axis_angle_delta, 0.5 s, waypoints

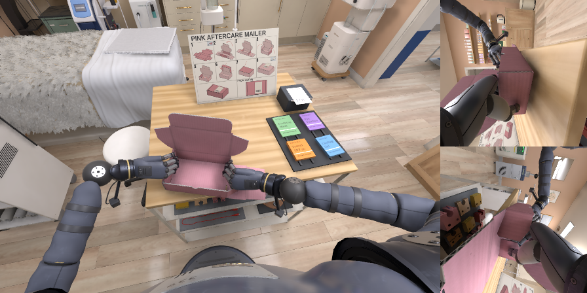R 417 -95 917, 85 21 -48, -19 98 9, 0, tips 15 43 124, 22 55 126, 4 54 125, -13 53 122, -27 51 109. L 467 119 923, 66 -42 -62, 43 89 -15, 5, tips 15 -38 123, 20 -58 123, 3 -57 124, -13 -59 121, -28 -59 110. Base. Head -8 54. Camera 119 -11 1482, 58 -8 -81, -14 -99 0

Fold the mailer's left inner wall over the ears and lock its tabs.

right position: 0.2 0.0 -1.1; rotation: -0.57 -0.82 -0.12 1.6; thumb: 0.5 3.2 -1.8; index: -0.3 -2.0 -0.9; middle: 0.0 -0.8 -0.4; ring: 0.1 -0.5 -0.2; little: 0.0 0.0 0.0
left position: 0.2 0.0 -1.6; rotation: 0.17 -0.12 0.98 1.7; gripper: 0.0; thumb: 0.4 -1.6 -0.6; index: 0.0 -0.3 0.1; middle: 0.2 1.1 -0.6; ring: 0.0 0.2 -0.1; little: 0.0 0.0 0.0
base: 0.0 0.0 0.0
